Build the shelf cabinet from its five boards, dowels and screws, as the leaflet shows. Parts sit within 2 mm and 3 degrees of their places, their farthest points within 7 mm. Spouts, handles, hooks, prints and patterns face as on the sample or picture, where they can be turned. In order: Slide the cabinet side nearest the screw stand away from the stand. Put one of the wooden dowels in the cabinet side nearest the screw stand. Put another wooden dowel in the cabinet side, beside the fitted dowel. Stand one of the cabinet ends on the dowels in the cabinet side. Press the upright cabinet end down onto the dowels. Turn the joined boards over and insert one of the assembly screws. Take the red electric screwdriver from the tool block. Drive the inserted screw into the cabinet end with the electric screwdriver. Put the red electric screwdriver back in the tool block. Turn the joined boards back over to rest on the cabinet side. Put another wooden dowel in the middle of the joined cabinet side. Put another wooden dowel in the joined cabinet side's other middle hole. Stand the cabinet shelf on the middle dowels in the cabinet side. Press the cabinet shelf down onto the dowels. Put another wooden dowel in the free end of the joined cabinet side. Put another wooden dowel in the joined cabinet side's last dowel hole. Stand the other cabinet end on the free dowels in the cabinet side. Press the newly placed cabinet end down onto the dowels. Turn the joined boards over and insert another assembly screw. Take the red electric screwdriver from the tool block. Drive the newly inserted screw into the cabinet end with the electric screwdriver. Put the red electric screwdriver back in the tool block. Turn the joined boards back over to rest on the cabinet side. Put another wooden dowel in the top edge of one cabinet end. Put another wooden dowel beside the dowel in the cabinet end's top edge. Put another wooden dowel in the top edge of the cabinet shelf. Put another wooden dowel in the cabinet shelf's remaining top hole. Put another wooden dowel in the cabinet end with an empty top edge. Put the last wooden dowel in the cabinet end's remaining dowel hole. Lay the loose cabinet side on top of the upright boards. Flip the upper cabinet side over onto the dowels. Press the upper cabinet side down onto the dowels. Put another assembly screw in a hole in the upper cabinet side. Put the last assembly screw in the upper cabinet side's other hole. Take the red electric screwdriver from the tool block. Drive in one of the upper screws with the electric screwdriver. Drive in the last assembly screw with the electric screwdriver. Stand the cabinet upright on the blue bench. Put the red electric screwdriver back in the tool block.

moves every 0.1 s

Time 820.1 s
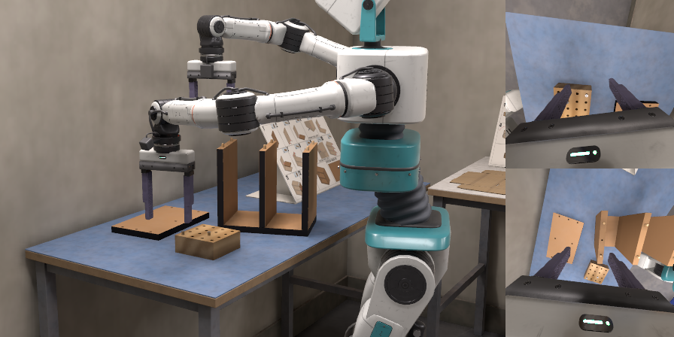C512 R471579768500600500594500467094e529520815 L447628697500600500405500533094e491553637

B515500442
B513500452
L500499499 B511499462
B507499474
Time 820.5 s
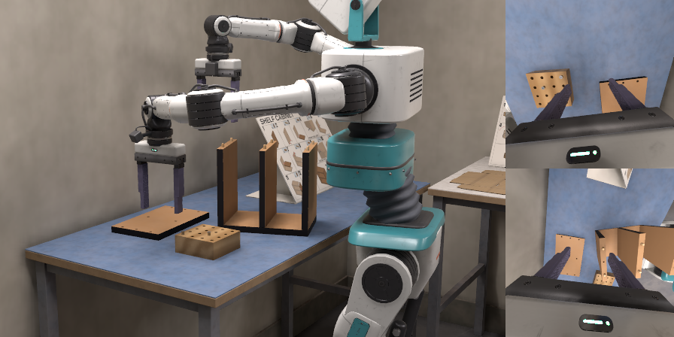C512 R475579789500600500588500452094e539520826 L439628723500600500412500548094e474553655

L500500499 B503500486
R500499498 L501499497
L500500498
hold
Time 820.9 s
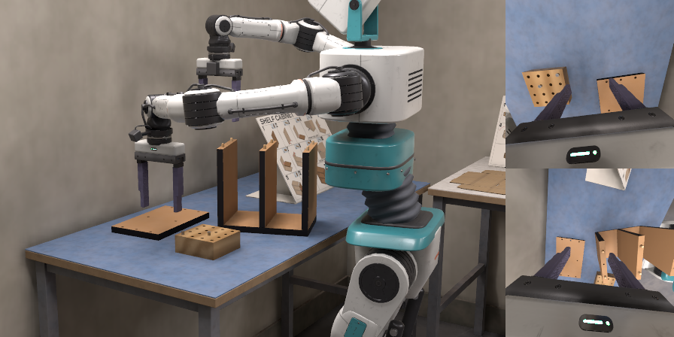C512 R475579790500600500587500451094e541520827 L439628725500600500413500549094e472553658

L500500501
hold
hold
L500500500
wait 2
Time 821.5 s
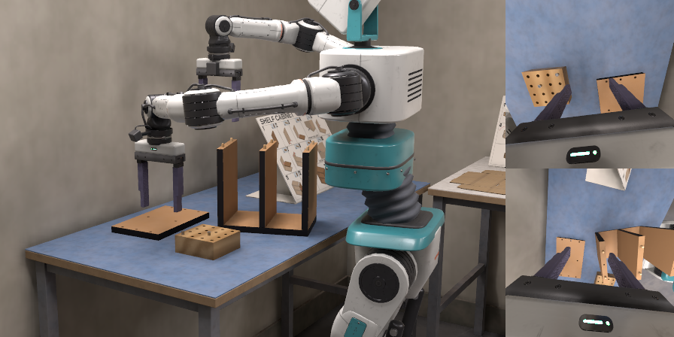C512 R475579791500600500587500451094e540520826 L439628725500600500413500549094e472553658

R491502504 L494504502
R481505508 L487509505
R476516510 L478516509
R476528510 L472521512
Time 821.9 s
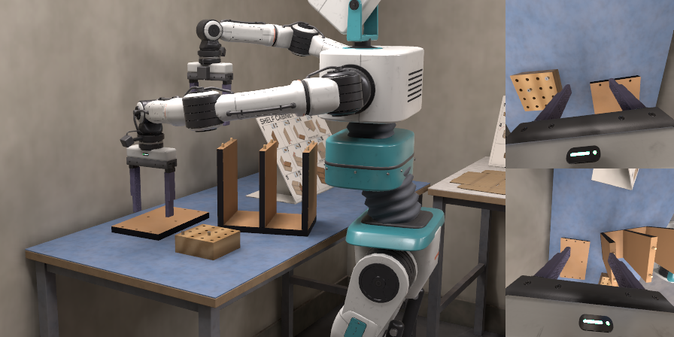C512 R467584794501600500587499451094e537523823 L432633728500600500413500549094e471555663

R481542508 L470522513
R487553505e492524498 L472520513
R490558504e494525499 L479515510
R491558504e494527498 L486510506
